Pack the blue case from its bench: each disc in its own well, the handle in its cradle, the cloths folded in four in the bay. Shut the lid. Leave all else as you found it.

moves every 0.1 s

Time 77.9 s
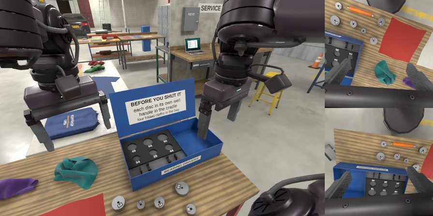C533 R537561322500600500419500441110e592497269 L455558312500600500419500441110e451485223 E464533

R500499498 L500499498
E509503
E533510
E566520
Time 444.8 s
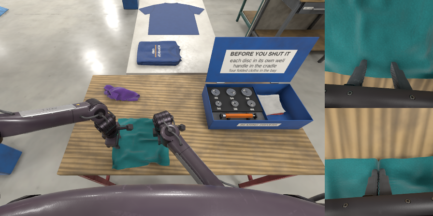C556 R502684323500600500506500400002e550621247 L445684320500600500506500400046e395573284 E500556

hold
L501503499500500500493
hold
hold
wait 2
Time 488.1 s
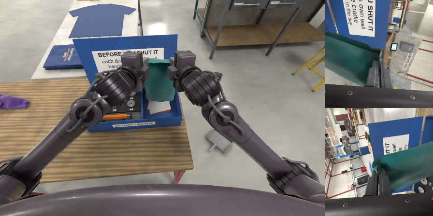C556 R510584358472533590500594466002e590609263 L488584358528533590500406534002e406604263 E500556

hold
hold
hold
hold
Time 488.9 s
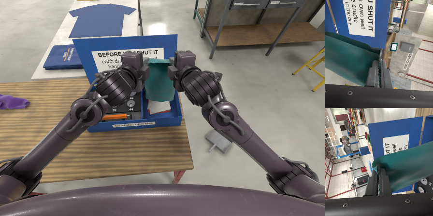C556 R510584358472533590500594465002e590609263 L488584358528533590500406534002e405604262 E500556

hold
hold
R500506496499498500500 L501506495499498500500
R501514494499496500500 L502514491499496500500
R501522492498494500500 L502521488498494500500
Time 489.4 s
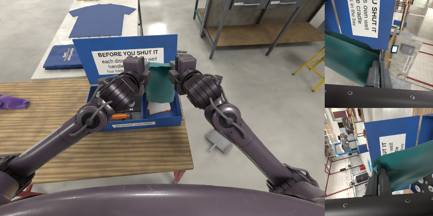C556 R511588357469534589502593464002e589611259 L488588356524534591498407535002e402601264 E500556

R501527492497494500500 L501527488497494500500
R501530494494496500500 L500531491494496500500
R501531497492499499500 L500531495492498499500
R500530499492500499500 L501531497492499499500
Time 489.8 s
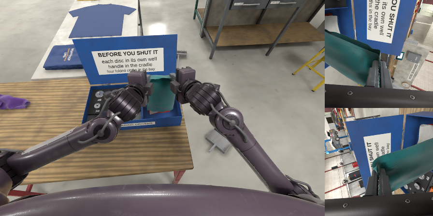C556 R511601356465543583504590456002e588614251 L488601354519542588496410544002e399597267 E500556

R499530500492500499500 L501530499492500499500
R499528504492500500500 L500529504492501499500
R499526509493500500500 L499527508492500499500
R499523514494500499500 L499523514494500500500
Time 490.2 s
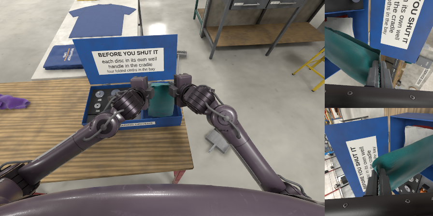C556 R510614359465552578505584446002e584616250 L488614357520552583495416554002e405605260 E500556

R499519519495500499500 L499519519495500500500
R498517522496500500500 L498517522496500499500
R498516522496500500500 L498516522496500499500
R498515522496500499500 L498515521496500500500
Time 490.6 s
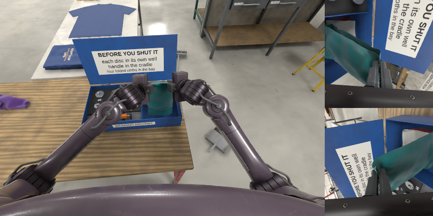C556 R509622369465557574505580441002e579616256 L487622367520557579494420559002e413610260 E500556

R498514522496500499500e483499518 L499514521496500500500
R498514522496500500500 L498514522496500500500
R498514522496500500500 L498514523496500499500
R498512521496500499500 L498512522496500499500
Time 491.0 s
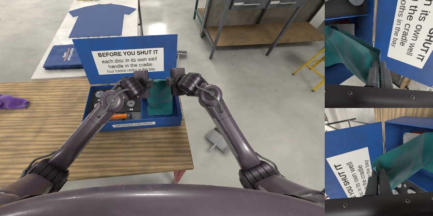C556 R508629379466562571506576436002e572615264 L486629377521562575494424564002e420611265 E500556

R499510520497500500500 L498510520497500500500
R499509519497500500500 L498508519498500500500
R499508518 L498508518498500500500
R499506519498500500500 L498507518498500500500
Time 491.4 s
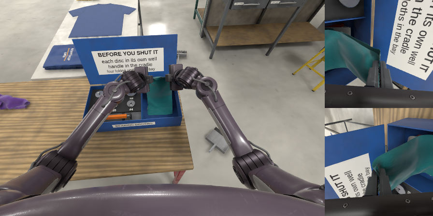C556 R508633388466565568506574433002e568612272 L485633386521565573494426567002e425610270 E500556

R499506519498500500500 L498506519498500500500
R498506519498500500500 L498506520498500500500
R498507519498500499500 L499506519498500500500
R499506519498500499500 L498506518498500500500
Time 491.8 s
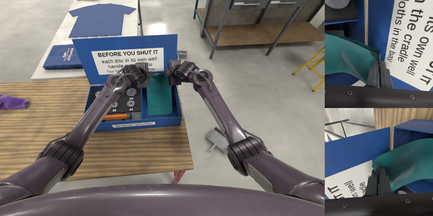C556 R507636398466567566507571430002e564607280 L485636395521567571494428570002e430607277 E500556

R499506518498500500500 L498506518498500499500
R499505516498501500500 L498505517498500500500
R499504513 L499504514498500500500
R500502507499500500500 L499502507
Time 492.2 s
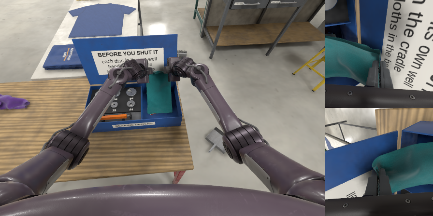C556 R506639405467569564506570428002e560601286 L484639403522569569494431572002e434603283 E500556

hold
hold
hold
hold
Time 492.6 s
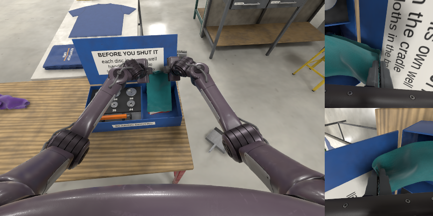C556 R506639405466569564507569428002e560601287 L484639403522569569494431572002e434603283 E500556

hold
hold
hold
R500498498 L500498499
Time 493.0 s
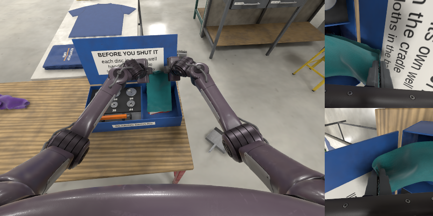C556 R506639405466569564507569428002e560601287 L484639403522569569494431572002e434603283 E500556

L499498499
hold
hold
hold
hold
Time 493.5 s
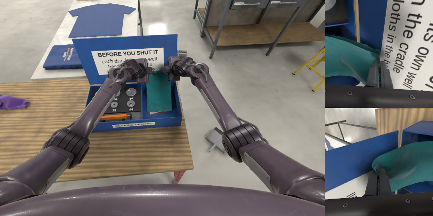C556 R506639405466569564507569428002e560601287 L484639403522569569493431572002e434603283 E500556

R501505497498500500500 L500505497497500500500
R501512496494500499500 L500511495494500500500
R501518494491500499500 L501518494491500499500
R501522492489500499500 L501523492489500499500
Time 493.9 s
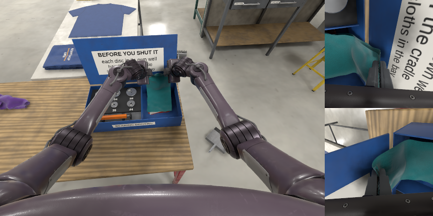C556 R507646403467576557507562422002e558599289 L484645402522576561493439579002e436602285 E500556

R501524489488500499500 L501524489488500499500
R501522486488500499500 L501522486488500499500
R501521482488500499500 L502521483488500499500
R501519480489500499500 L501520480489500499500
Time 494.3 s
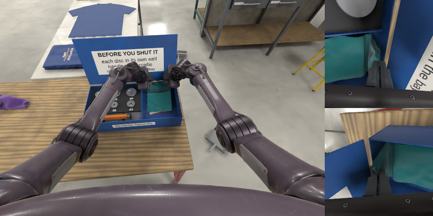C556 R507656397468585542508546412002e555595292 L484656396523585547492454588002e441600287 E500556

R502517479490500499500 L502517479490500499500
R502516478490500499500 L501516478490500499500
R502515478490500499500 L501515479491500499500
R502513479491500499500 L502515479491500499500
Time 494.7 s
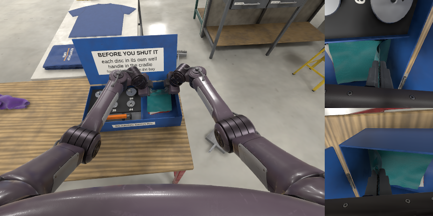C556 R507663389470591529509533406002e553595292 L485663387525591534491467594002e443601286 E500556

R502512479493500499500 L502512481492500500500
R502511479494500500500 L501510482494500500500
R503510480495500500500 L501510482495500500500
R502509480495500499500 L502510482495500499500
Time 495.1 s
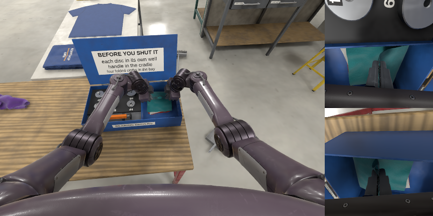C556 R508669381470593521509524403002e554598289 L486669379525593526491476597002e444603284 E500556

R502510480495500499500e497505495 L502509482495500499500e506503496
R502509480495500500500 L501509482495500500500
R502509481495500500500 L501509483495500500500
R502507484496500499500 L501507486496500500500
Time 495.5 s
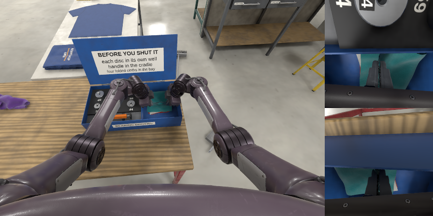C556 R509673373471595514509517402002e553602286 L486673373526595519491483598002e445606282 E500556

R501504490497500500500 L501505491
L500501496
hold
hold
hold
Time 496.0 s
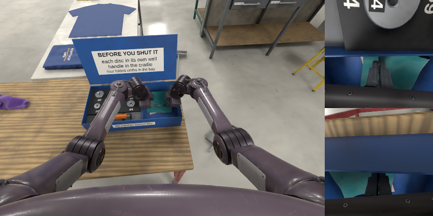C556 R509674372471595512509515402002e553602285 L486674371526595518491484598002e446606281 E500556

hold
hold
R500498498
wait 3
R501499496 L500499496
R501500494 L501500494
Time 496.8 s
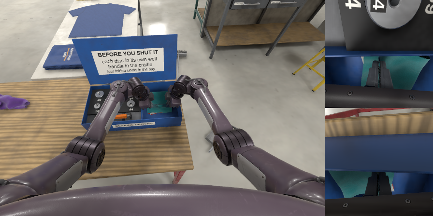C556 R509674371471595512509515402002e553603285 L486674371526595518491484598002e445606280 E500556

R501501493 L501502494
R501501494 L500502494
L500500496
R500500498
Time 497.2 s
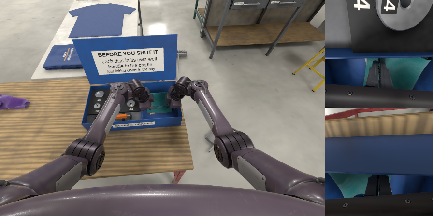C556 R509675370471595512509515402002e554604284 L487675369526595518491484598002e445608279 E500556

hold
R500499498
R500498498501500500528 L500499498500500499528
L500499498
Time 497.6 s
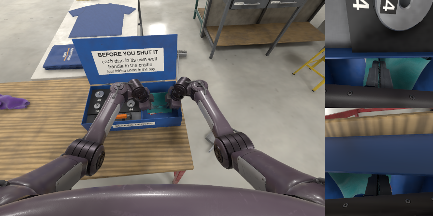C556 R509675370471595513509516402002e554604283 L486675369526595518491484598002e445608279 E500556

L500499498500500500500
L500499499
hold
hold
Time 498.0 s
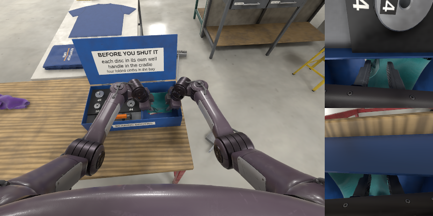C556 R509675370471595513509516402030e554604283 L486675369526595518491484598030e445607279 E500556

hold
R500499498
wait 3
R501494497 L500494496
R501488494 L501488494
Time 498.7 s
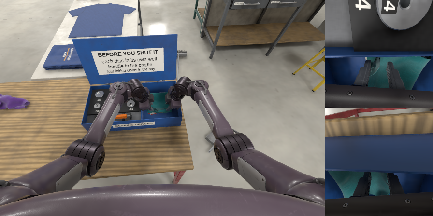C556 R509673369471595513509516402030e554605282 L486673368526595518491484598030e445608278 E500556

R501485493 L501485493
R501484493 L500484492
R501483494 L499483493
R500481495 L498481495501500500500
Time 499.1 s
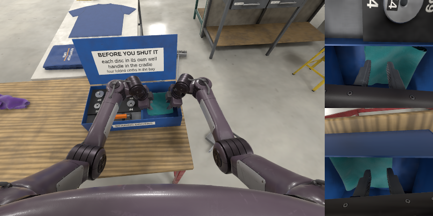C556 R510666367471595513509516402030e553607280 L486666366526595518491484598030e446609276 E500556

R501476496502500500500 L496476494502500500500
R503470496504499500500 L492471493504500500500
R507470492506499501500 L486469489506500501500
R512472489508500501500 L482472485508501501500
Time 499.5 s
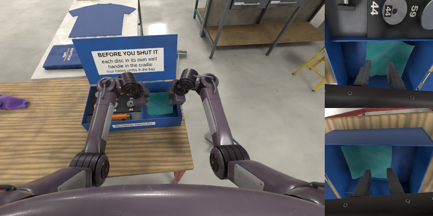C556 R512654365470593520509524403030e551609276 L481654363526593526491476597030e449612271 E500556

R515477487509500501500 L479477482509501501500e506512475
R516481486510500501500e502512478 L477482481509500501500e509512470
R514487488508500500500e503510481 L482487485508500501500e507509475
R510491492505500500500 L488491490505500501500
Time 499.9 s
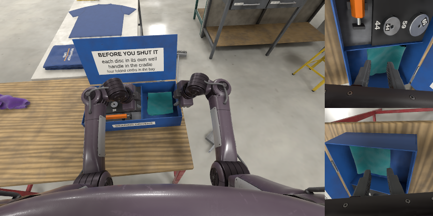C556 R518647360470590533509537407030e550615267 L473647357524589537492464593030e452618260 E500556

R505496497 L494495495
R501499499 L497499499501500500500
hold
hold
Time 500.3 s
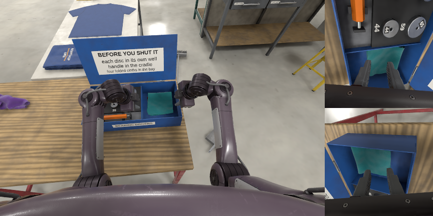C556 R519646360470589533508537408030e550615265 L472647356524589539492462592030e452618257 E500556

hold
R501499498 L501498498 B500503500
B500507500
B500513501
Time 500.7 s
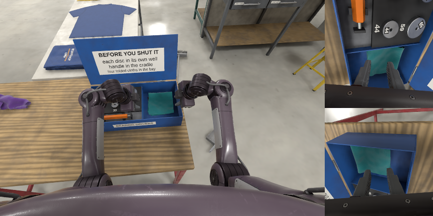C556 R519646360469589533508537408030e550615265 L471646356524589539492462592030e452618257 E500556

B501518502
B501523502
B501528502
B500533502
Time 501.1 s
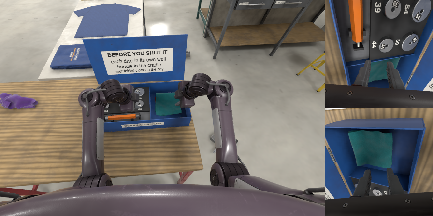C556 R519646360469589533508537408030e552615265 L471646356524589539492462592030e454618257 E500556

B501537502
B501541503
B501545503
B501548503
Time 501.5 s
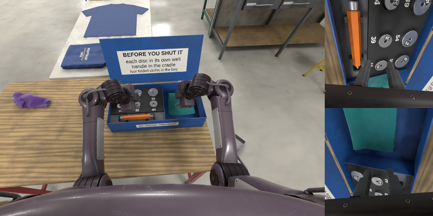C556 R519646360469589533508537408030e553615265 L472646356524589539492462592030e455618257 E500556

B501552504
B501555504
B501558504
B502560504
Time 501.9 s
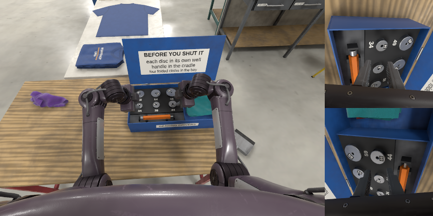C556 R519646360469589533508537408030e553615265 L472646356524589539492462592030e456618257 E500556

B502562504
B501564504
B501565505
B502566505
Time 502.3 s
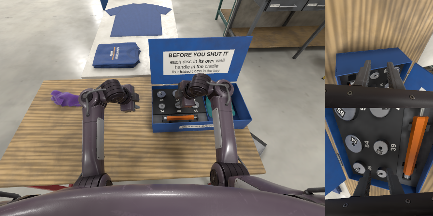C556 R519646360470589533508537408030e554615265 L472646356524589539492462592030e456618257 E500556

B502567505
B501566504
B501565504
B501565505
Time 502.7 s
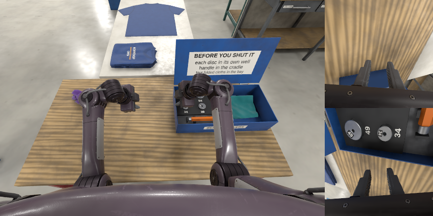C556 R519646360470589533508537408030e554615265 L472646356524589539492462592030e457618257 E500556

B501564505
B502562504
B502560504
B501558504
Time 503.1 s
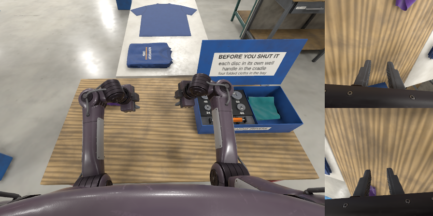C556 R519646360470589533508537408030e554615265 L472646356524589538492462592030e456618257 E500556

B501555504
B501552503
B501549503
B501545503
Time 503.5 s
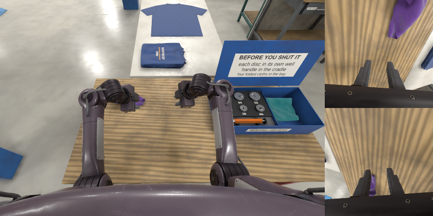C556 R519646360470589533508537408030e553615265 L472646356524589539492462592030e456618257 E500556

B501540503
B501536503
B501532502
B501527502
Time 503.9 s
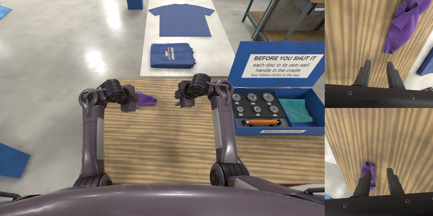C556 R520646360470589533508537408030e553615265 L472646356524589539492462592030e455618257 E500556

B501522501
B500518501
B500513501
B500507501
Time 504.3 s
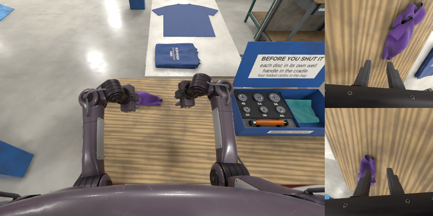C556 R520646360470589533508537408030e552615265 L472646356524589539492462592030e454618257 E500556

hold
hold
hold
hold
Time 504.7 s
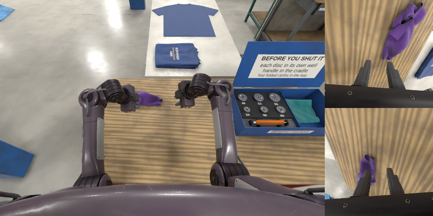C556 R519646360469589533508537408030e550615265 L472646356524589539492462592030e452618257 E500556

hold
L498503505498501502510
L497507512496502504500
L497510519495502506500
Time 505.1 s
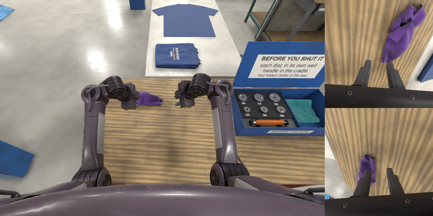C556 R519646360470589533508537408030e551615266 L471649360521591534495466594030e451617262 E500556

L498513524493503508500
L497514526492503509500
L496514526493503509500
L495513525493503509500
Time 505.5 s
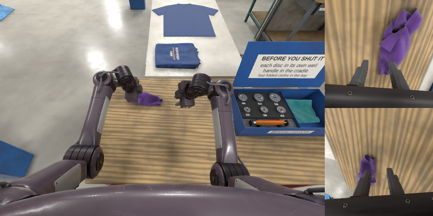C556 R519646360470589533508537408030e550615265 L470656372510597522504477597040e444609276 E500556

L495512524493503509500
L496510520495503508500
L497507514496502505500
L499503506498501503500
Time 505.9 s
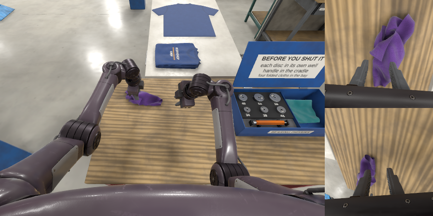C556 R519646359470589533508537408030e550615265 L468660380501599513509487599040e443598290 E500556

L500499501
hold
hold
L501499498
hold
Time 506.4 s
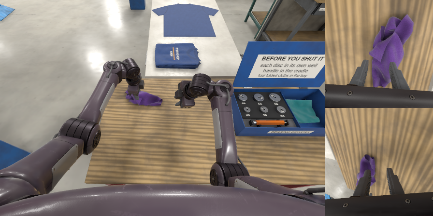C556 R519646359470589533508537408030e550615265 L468660380500599514509486599040e443597291 E500556

hold
L501499498
hold
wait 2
L501504499499501500491
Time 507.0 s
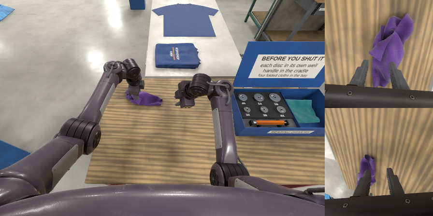C556 R519646359470589533508537408030e550615265 L468660380500599514509486599040e443597291 E500556

L501510500497501500500
L500513500496501500500
L500514500496502500500
L501512500498502500500
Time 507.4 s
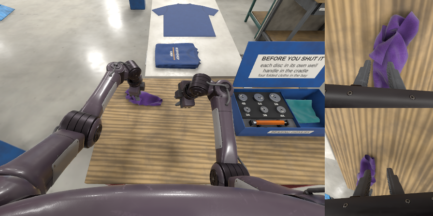C556 R519646359470589533508537408030e550615265 L468666381500600508511492599031e445592295 E500556

L500510499499501500500
L499508498
L499507497
L500508497
